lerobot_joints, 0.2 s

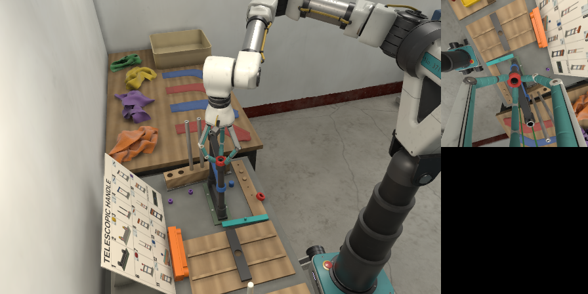R joints 104 35 -112 109 96 -74 115, 552 -107 300, 0 0 -100, 73 -68 0, 27, tips 0 -21 199, 16 13 198, -15 11 199. Torso joints 473. Base. Camera 610 594 951, -6 -76 -65, -100 10 -2
{"j1.pos": 103.8, "j2.pos": 34.8, "j3.pos": -111.6, "j4.pos": 109.5, "j5.pos": 96.0, "j6.pos": -73.7, "j7.pos": 114.8, "grip.pos": 15, "thumb_x.pos": 0.0, "thumb_y.pos": -21.1, "thumb_z.pos": 198.7, "index_x.pos": 15.8, "index_y.pos": 13.0, "index_z.pos": 198.5, "middle_x.pos": -14.7, "middle_y.pos": 10.8, "middle_z.pos": 198.8, "t1.pos": 473.5, "forward.pos": 0.0, "left.pos": 0.0, "turn_left.pos": 0.0}

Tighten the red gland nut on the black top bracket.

{"j1.pos": 103.7, "j2.pos": 34.8, "j3.pos": -111.6, "j4.pos": 109.4, "j5.pos": 96.0, "j6.pos": -73.6, "j7.pos": 116.1, "grip.pos": 6, "thumb_x.pos": 0.0, "thumb_y.pos": -8.9, "thumb_z.pos": 195.4, "index_x.pos": -5.2, "index_y.pos": 6.7, "index_z.pos": 191.4, "middle_x.pos": -1.4, "middle_y.pos": -7.6, "middle_z.pos": 192.0, "t1.pos": 473.4, "forward.pos": -0.1, "left.pos": 0.1, "turn_left.pos": 0.0}
